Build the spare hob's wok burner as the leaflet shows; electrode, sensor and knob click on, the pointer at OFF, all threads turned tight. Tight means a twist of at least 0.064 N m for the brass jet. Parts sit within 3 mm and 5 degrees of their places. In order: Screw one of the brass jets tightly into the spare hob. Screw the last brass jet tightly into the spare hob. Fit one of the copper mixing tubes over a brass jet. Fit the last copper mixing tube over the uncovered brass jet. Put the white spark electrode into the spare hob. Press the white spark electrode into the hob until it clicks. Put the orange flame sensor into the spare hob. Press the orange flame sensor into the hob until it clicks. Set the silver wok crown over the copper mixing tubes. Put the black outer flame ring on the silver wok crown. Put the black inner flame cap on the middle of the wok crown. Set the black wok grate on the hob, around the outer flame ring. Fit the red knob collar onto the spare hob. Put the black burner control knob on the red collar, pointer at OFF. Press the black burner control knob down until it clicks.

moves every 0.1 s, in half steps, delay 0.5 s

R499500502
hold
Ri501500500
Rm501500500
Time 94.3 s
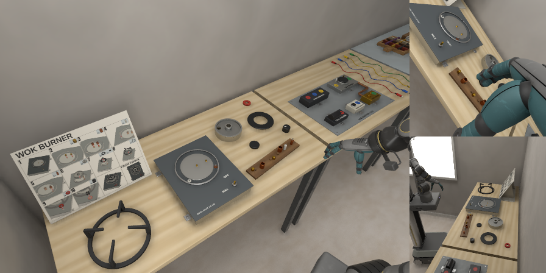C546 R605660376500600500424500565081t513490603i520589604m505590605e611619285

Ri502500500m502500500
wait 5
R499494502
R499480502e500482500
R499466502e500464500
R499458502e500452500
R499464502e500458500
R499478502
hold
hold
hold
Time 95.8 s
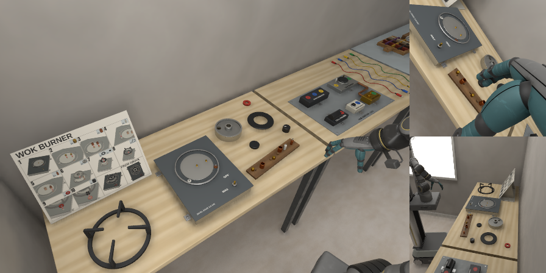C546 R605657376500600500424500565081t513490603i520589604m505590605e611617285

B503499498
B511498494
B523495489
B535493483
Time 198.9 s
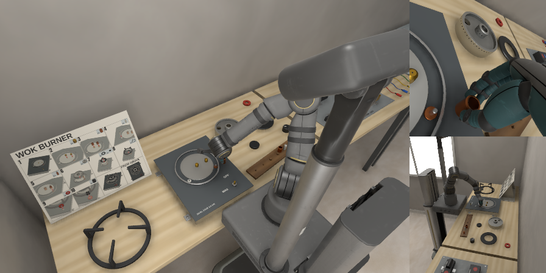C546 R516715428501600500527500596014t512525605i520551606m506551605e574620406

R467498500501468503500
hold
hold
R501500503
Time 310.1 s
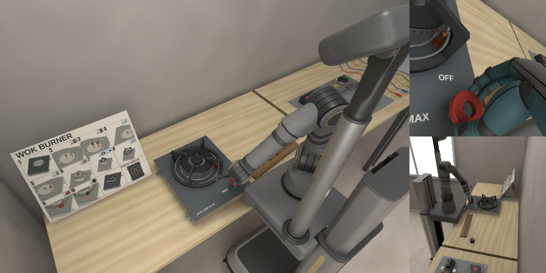C546 R530714402500600502520498598039t511509605i521560606m505560605e580610383

R499522506
R500530504
R501534503
R501532503
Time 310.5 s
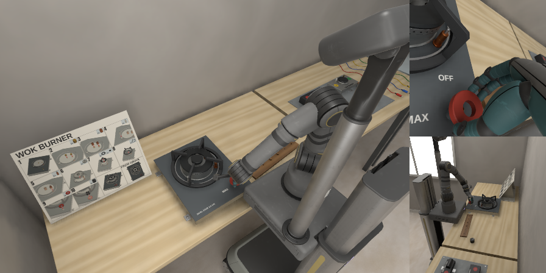C546 R530714402500600502520498598039t512508605i521560606m505560605e580610384

R501526503
R501518503
hold
hold
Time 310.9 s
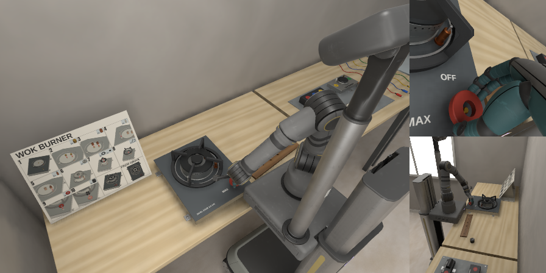C546 R529717403500600502520498598039t512508605i521560606m505560605e578612380

Rt501515499i498494499m500493498
R501504503501500498500t501516498i498493498
Rt501518497i499492498m500492497
Ri499492498
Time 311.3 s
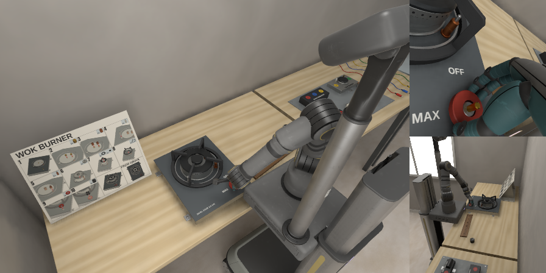C546 R529722403500600502520498598039t512508605i521560606m505560605e575614375

Rt501518498
R501502503t500509500i499496499m500496499
R500502500t500500501i500501500m500500501
R499502497t500499500m500501500
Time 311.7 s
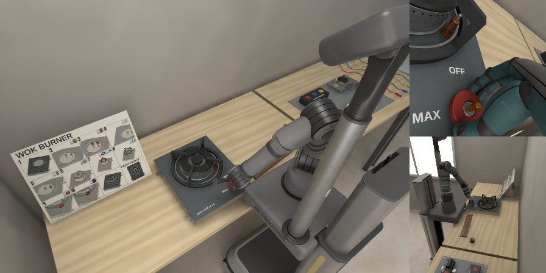C546 R530722403500600502520498598039t512508605i520560606m505560605e575614375

R500502496t500498500i500502500m500502500
R500504496t500498500i500502500m500502500
R500504496t500496500i500502500m500502500
R499500497t500493500i500510500m500511500
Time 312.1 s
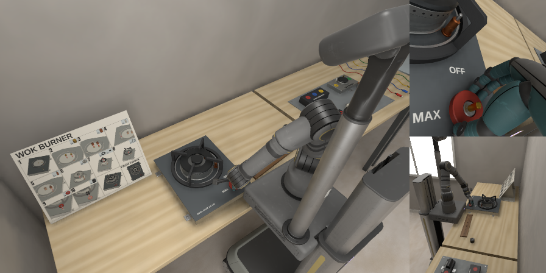C546 R530722403501600502520498598039t512508604i520560605m505559605e575614375

R501496498t501493500i500509500m500512499
R500488500t501493500i500506500
R501476503t501497500m500503500
R501466516t500503500m500499500
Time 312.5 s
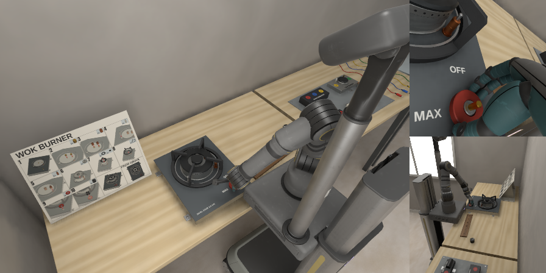C546 R529722403501600502520498598042t512507604i520563605m505562606e575614374

R502460534t500506500
R500464562t500506500m500498500
R498474594
R499486623
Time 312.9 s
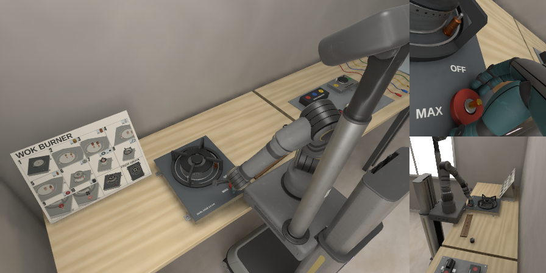C546 R529722402501600502520498598058t513501604i520571606m505573605e575614375

R503496643499500502500
R513502650
R525504653e478504505
R540504649500500500500
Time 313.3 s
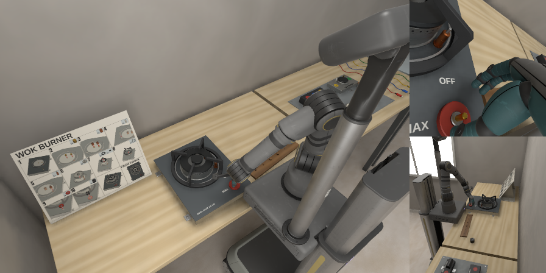C546 R529716406501600502520498598054t513505604i520571606m505572605e578611382

R554504647
R569502641
R583502634
R594502624
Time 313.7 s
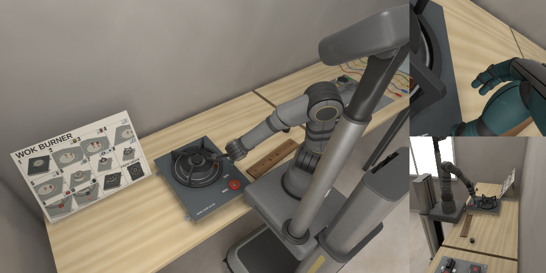C546 R529714428501600501520499598053t513506604i520571606m505572605e578610389

R607504615
R618504602
R627504591
R634504577
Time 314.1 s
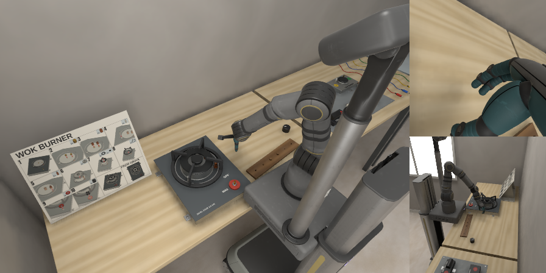C546 R537715453501600501520499598053t513506604i520571606m505572605e574611390

R641504562
R644504550500500500500
R648506539
R642506536e519508562
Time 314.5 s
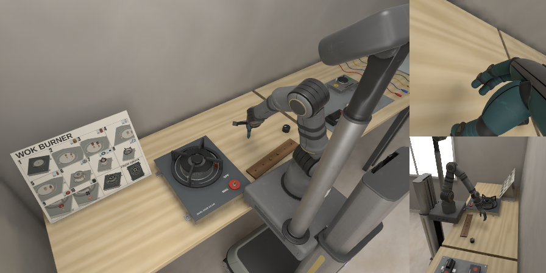C546 R554716472501600501520499598053t513506604i520571606m505572605e571612396

R628506538500502500500e513514566
R601504539e508518563
R572504536e499518553
R542502529e497514539
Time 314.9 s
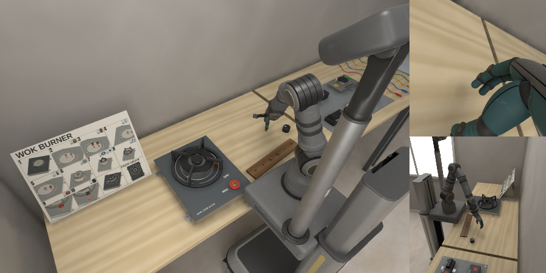C546 R577716484500600501520499598053t513506604i520571606m505572605e571613404

R520500518e497510521
R507498508500500500500e498504508
hold
hold
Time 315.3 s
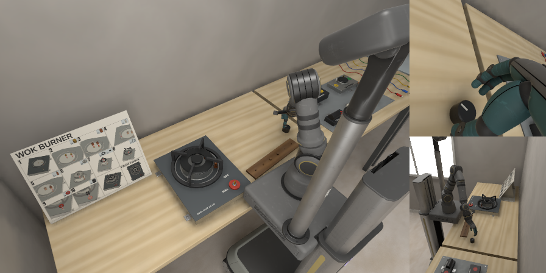C546 R599717490500600500520499598053t513506604i520571606m505572605e573614415

hold
hold
hold
hold
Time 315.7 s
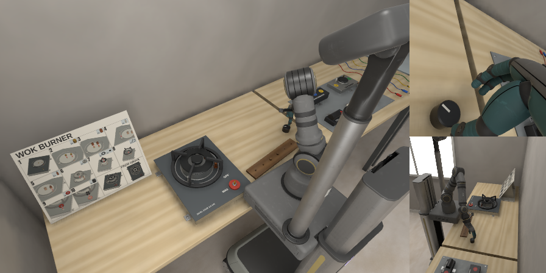C546 R604718494500600500520500598053t513506604i520571606m505572605e573616419

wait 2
R498510499
R498522499
R497540501
R497552501
R500554500
R500548500
R500538500
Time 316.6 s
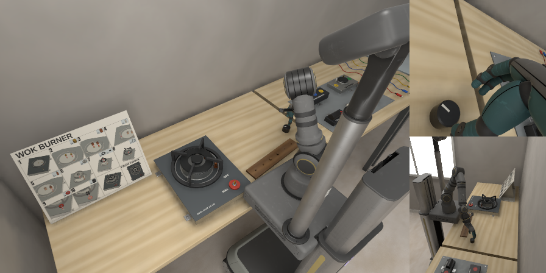C546 R604718493500600500520500598053t513506604i520571606m505572605e573616420

R500526500
R502514501
hold
hold
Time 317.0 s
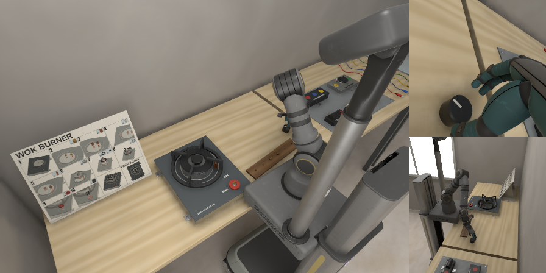C546 R604726493500600500520500598053t513506604i520571606m505572605e566622426

hold
R499500502t500503500i500498500m501497500
R499500502498498499500t500505500i500496500m501495500
Ri500496500m500495500
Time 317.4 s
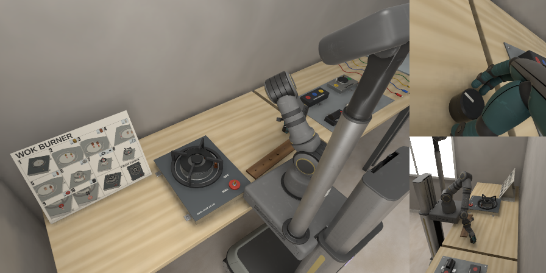C546 R604731493500600500520500598053t513506604i520571606m505572605e562627430

R500500500t500505500i500495500m500495500
Rt500504500i500495500m500495500
Rt500504500i500495500m500495500
Rt499504500i500494500m500495500
Rt499504500i500494500m500495500
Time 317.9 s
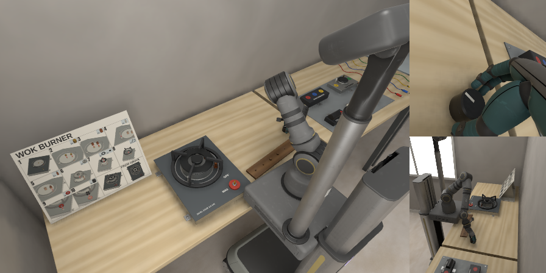C546 R604731493500600500520500598048t513509604i520570606m506569605e562627430

R499498502t500499500i500494500m500495500
R499494502t501504499i499498499m500499499
R498490499500502500500t501512498i499496499m500497499
R497484496t501519496i499495498m500495498
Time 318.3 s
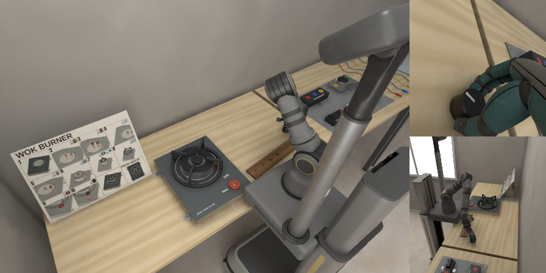C546 R604731493500600500519500598037t513514604i520564606m506563605e562627430

R484480486500506500500i499493498
R468476474500508500500t501517497i499491498m499492498e497470450
R436474461500516500500i499490498e489464424
R411474454500522500500e486464407
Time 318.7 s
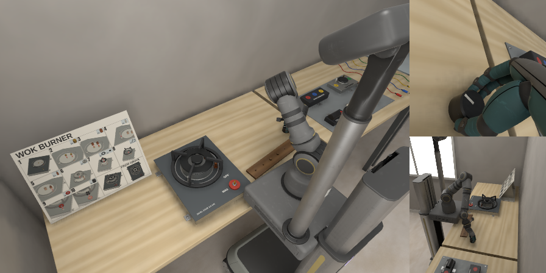C546 R604731493500600500519500598033t513513605i520559606m505559605e563627430

R387476453499526502500e487468401
R375478452499526502500
R370480448498524499500
R372480439498524499500
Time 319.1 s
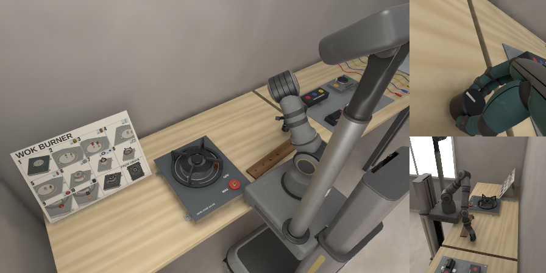C546 R601728491500600500522500598031t513517604i520560605m505560605e563623425

R378482425498522499500
R386482413500520500500
R397484400500518500500
R405484391499518502500e534488437
